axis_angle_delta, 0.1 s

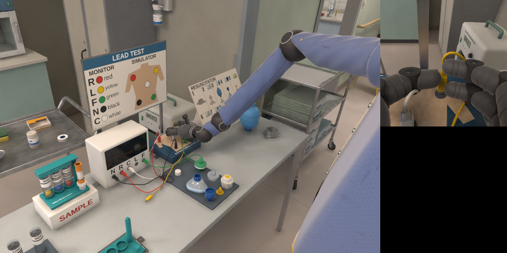R 1035 -293 78, 93 -14 -34, -13 -99 4, 2, tips 0 -15 160, 15 7 162, -15 12 161. Base. Camera 31 584 862, 61 -61 -50, -69 -72 2

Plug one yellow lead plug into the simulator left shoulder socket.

position: -0.1 0.1 -0.5; rotation: -0.32 0.81 0.49 0.1; gripper: 0.0; thumb: 0.0 1.4 -0.9; index: 0.0 -1.3 -0.8; middle: 0.0 -1.3 -0.7
base: 0.0 0.0 0.0
